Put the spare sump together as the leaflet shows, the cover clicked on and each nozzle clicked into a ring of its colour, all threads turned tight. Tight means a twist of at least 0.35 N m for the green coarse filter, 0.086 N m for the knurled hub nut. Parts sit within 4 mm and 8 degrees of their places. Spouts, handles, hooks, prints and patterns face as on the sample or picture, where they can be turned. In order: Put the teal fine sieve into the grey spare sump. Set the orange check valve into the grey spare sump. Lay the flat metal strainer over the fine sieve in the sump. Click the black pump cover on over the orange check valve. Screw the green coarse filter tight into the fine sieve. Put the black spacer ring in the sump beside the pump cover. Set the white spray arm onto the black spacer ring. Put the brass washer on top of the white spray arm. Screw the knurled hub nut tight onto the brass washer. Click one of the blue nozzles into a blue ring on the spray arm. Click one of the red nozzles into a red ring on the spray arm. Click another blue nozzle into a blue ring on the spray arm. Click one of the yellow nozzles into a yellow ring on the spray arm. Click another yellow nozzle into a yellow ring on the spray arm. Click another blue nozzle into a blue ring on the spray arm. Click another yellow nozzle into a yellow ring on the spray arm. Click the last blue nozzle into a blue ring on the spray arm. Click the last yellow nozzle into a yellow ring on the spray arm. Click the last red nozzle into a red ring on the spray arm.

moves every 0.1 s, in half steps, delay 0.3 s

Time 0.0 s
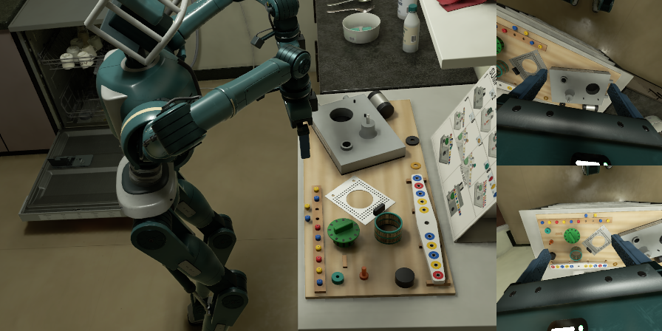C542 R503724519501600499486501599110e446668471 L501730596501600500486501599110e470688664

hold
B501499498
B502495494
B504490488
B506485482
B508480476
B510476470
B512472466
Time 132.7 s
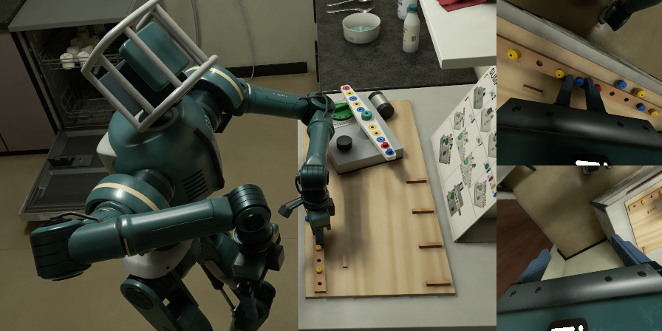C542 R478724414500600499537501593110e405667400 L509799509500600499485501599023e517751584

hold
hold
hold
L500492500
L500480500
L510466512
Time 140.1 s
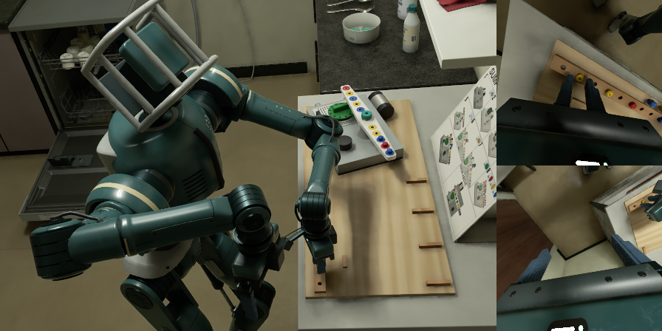C542 R478724414500600499537501593110e405667400 L507795482500600499476501597022e519749556

hold
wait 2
L500510500
L500520500
L500522500
L502518499
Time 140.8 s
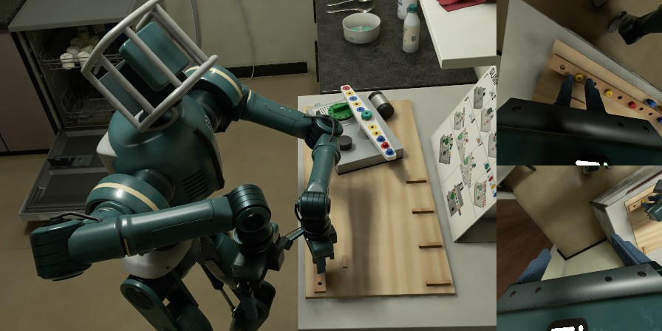C542 R478724414500600499537501593110e405667400 L507795482500600499476501597022e519750556

L502510499
L500506500500500500478
hold
hold
hold
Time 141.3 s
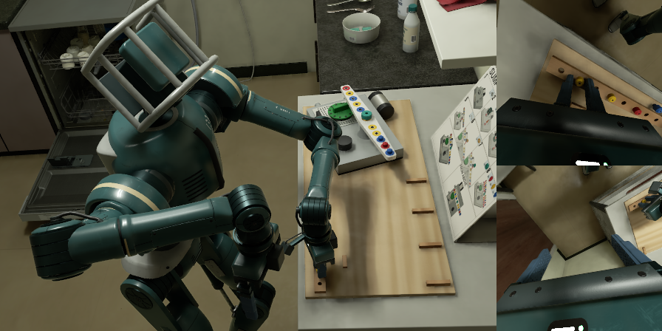C542 R478724414500600499537501593110e405667400 L508799482500600499476501597019e518751556

L500498500
L500486500
L501472504
L515458527e510488523
L530448553e520466551
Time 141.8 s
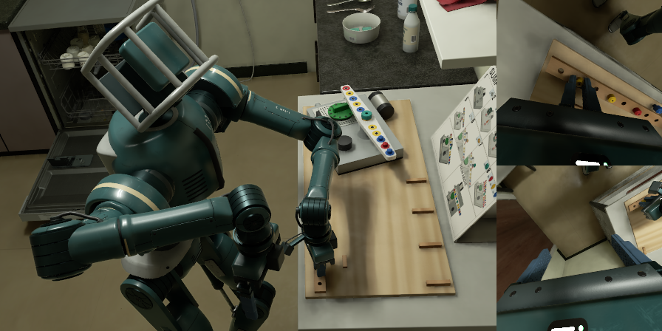C542 R478724414500600499537501593110e405667400 L508798482500600499476501597013e518751556

L539454580e524452580
L548466596
L552474603
L553476605
L553478605
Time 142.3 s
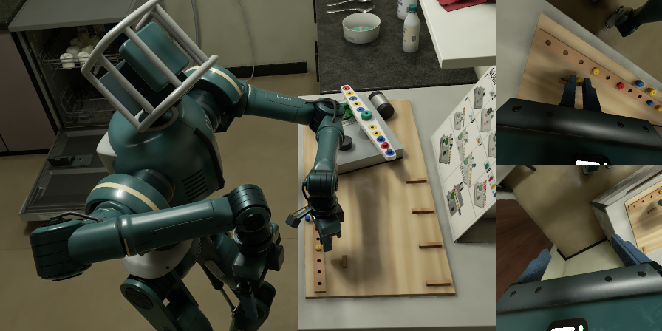C542 R478724414500600499537501593110e405667400 L516787498501600499476501597013e522742573

L553478605
L552478603
L553478605
L553476605
L555476603
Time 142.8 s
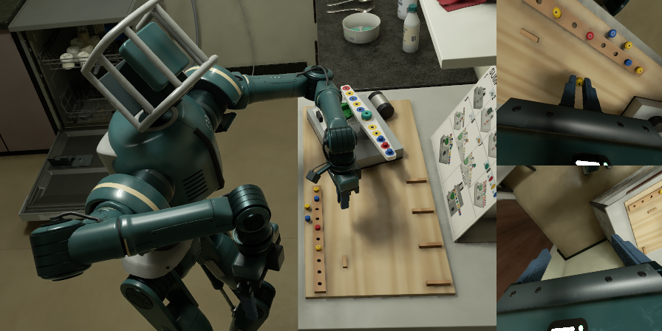C542 R478724414500600499537501593110e405667400 L530780527501600499476501597013e517735601

L555478603
L552478603
L552478603502500499500
L555478603
L553480602
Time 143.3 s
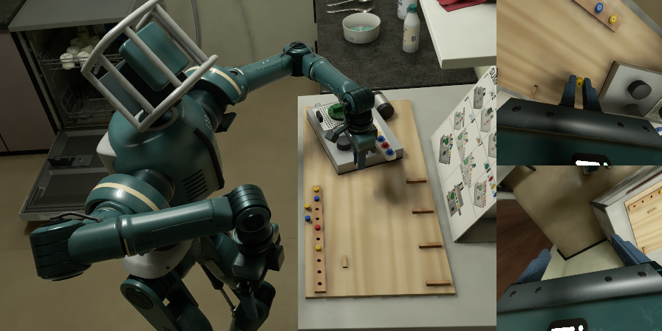C542 R478724414500600499537501593110e405667400 L545774556501600499476501597013e505727620

L549484597
L537498574
L524514546
L511516522
hold
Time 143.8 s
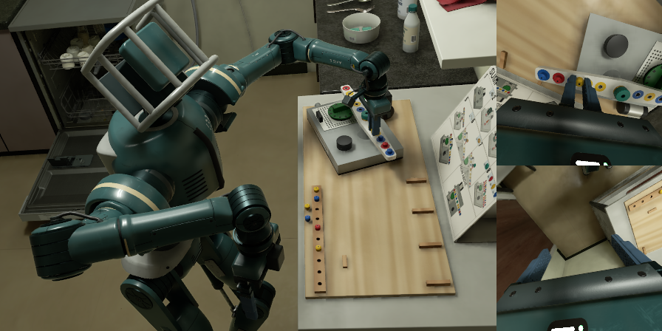C542 R478724414500600499537501593110e405667400 L558770581501600499476501597013e498723627

hold
hold
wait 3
L500500497
hold
hold
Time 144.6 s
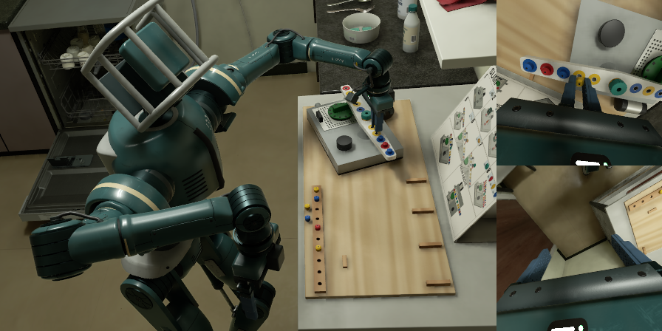C542 R478724414500600499537501593110e405667400 L559772584501600500476500597013e497723627

hold
Re500508503 L500504500e500510500
L498510501
L498512501
L500512500
L500514500
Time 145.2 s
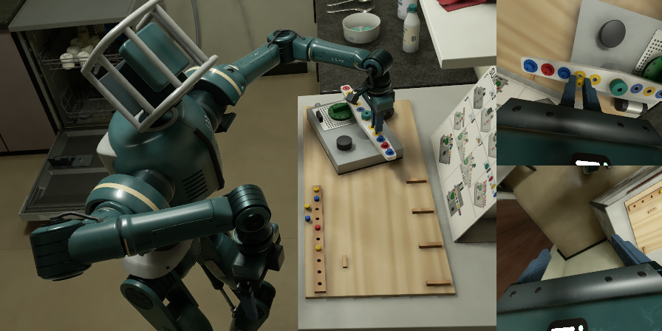C542 R478724414500600499537501593110e405668401 L559773584501600500476500597013e498724627

L500516500
L500520500
L498526501
L500532503
L498536501
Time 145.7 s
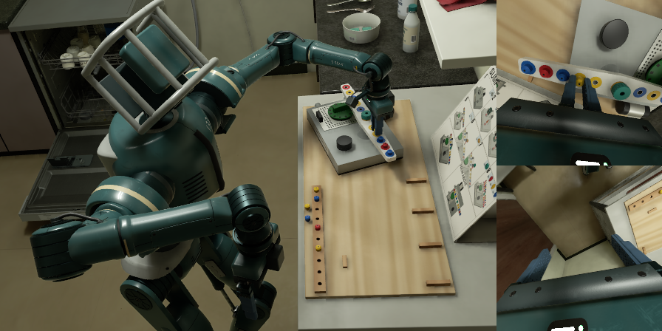C542 R478724414500600499537501593110e405667401 L559775584502600500476501597013e497725627

L498536501
hold
hold
hold
L498538501
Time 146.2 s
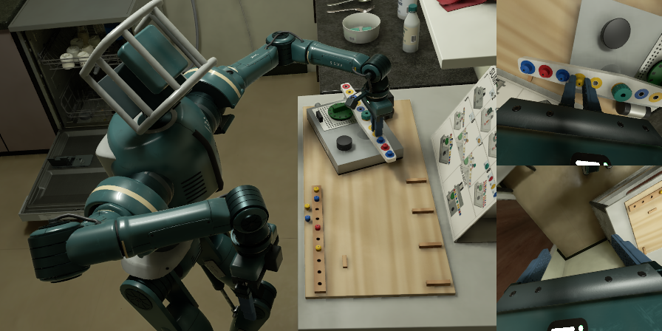C542 R477724414500600499537501593110e405668401 L559776584503600500476501597013e497725628

L498540501
hold
hold
hold
hold
L498522501
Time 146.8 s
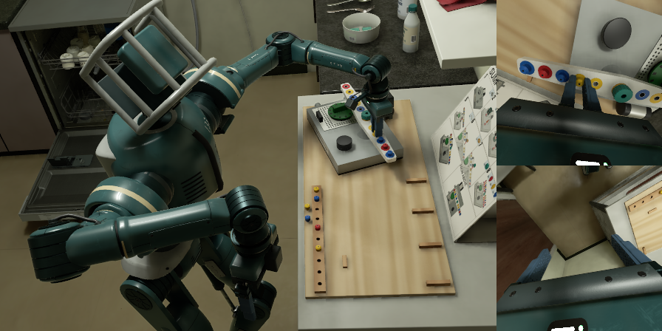C542 R477724414500600499537501593110e405668401 L559777584503600500476501597013e497725628

L498508501
L500500500
L500494500500500503510
L500494500501500502506
hold
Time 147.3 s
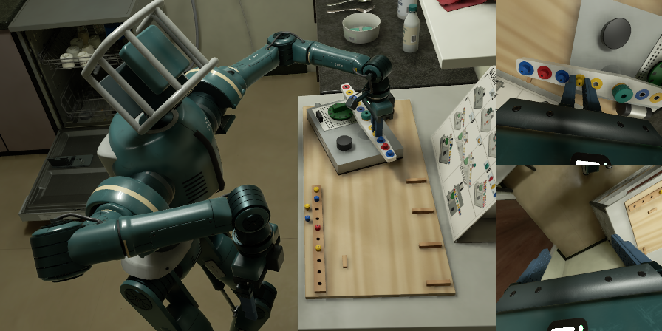C542 R478724414500600499537501593110e405668401 L559776584502600500476501597013e497725627

L499500498500500500500
L500498500
L498486501
L497476497500500500503
L486474478
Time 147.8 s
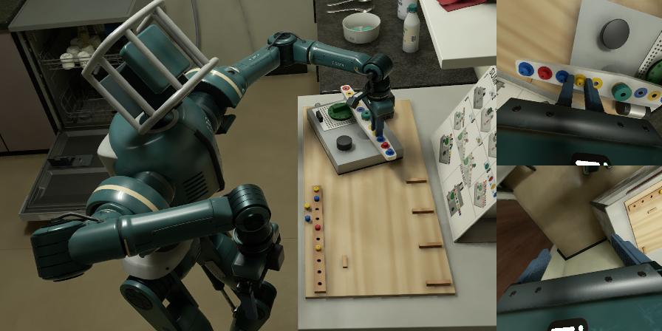C542 R478724414500600499537501593110e405668401 L559775584501600500476500597019e498725627

L474482454
L458500430
L448518412
L442530405
L441532403
